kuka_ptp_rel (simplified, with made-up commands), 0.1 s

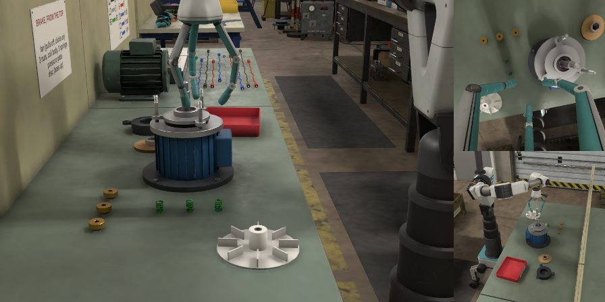R joints 120 34 -113 105 -71 78 17, 464 -65 199, 0 0 -100, -68 -73 0, 65, tips 0 -39 199, 34 20 199, -34 19 199. Torso joints 328. Base. Camera 429 1027 466, -1 -95 -32, -100 1 -1

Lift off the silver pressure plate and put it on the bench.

PTP_REL {A1 0.40, A2 2.31, A3 0.25, A4 -0.80, A5 -0.12, A6 1.63, A7 -4.88}
GRIP(65.7)
